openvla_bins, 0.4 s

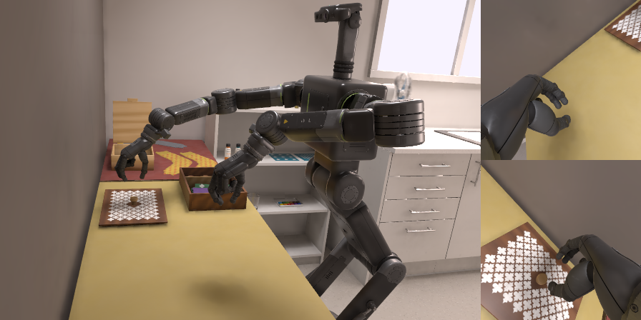R -376 58 1368, -7 95 29, -87 8 -49, 44, tips 15 17 124, 23 77 125, 6 76 125, -10 40 66, -21 39 60. L -36 102 1023, -8 96 29, 97 0 26, 18, tips 15 -30 124, 24 -63 125, 7 -64 125, -10 -40 66, -21 -39 60. Base. Camera 587, 7 -96 -28

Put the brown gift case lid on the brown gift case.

128 127 132 126 128 128 118 128 128 128 128 128 128 128 128 128 128 128 128 128 128 128 128 125 132 126 128 128 48 128 128 128 128 128 128 128 128 128 128 128 128 128 128 128 127 125 128
